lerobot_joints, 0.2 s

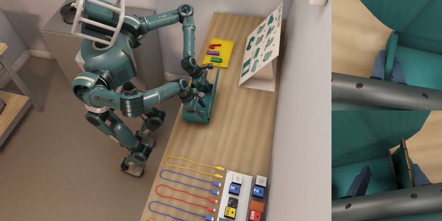R joints 117 19 -126 106 -107 54 91, 523 -59 83, 53 4 -85, 6 -100 -1, 66. L joints 93 38 -109 113 -130 69 90, 515 142 26, 55 3 -83, 6 -100 0, 9. Torso joints 354. Base. Camera 702 -816 1198, -26 52 -81, 94 33 -9
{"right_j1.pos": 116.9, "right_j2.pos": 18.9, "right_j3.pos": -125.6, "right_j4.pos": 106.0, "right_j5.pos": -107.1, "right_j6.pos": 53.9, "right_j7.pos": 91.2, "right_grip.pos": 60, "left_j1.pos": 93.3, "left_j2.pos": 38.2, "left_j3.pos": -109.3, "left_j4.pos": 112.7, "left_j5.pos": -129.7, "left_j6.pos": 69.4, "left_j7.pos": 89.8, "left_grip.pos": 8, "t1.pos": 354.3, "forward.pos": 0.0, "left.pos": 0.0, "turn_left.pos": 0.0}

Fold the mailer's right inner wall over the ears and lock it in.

{"right_j1.pos": 114.9, "right_j2.pos": 17.5, "right_j3.pos": -127.8, "right_j4.pos": 106.0, "right_j5.pos": -112.2, "right_j6.pos": 52.4, "right_j7.pos": 95.7, "right_grip.pos": 60, "left_j1.pos": 92.6, "left_j2.pos": 38.0, "left_j3.pos": -109.8, "left_j4.pos": 112.6, "left_j5.pos": -132.0, "left_j6.pos": 69.1, "left_j7.pos": 91.2, "left_grip.pos": 0, "t1.pos": 355.0, "forward.pos": 0.0, "left.pos": 0.0, "turn_left.pos": 0.0}
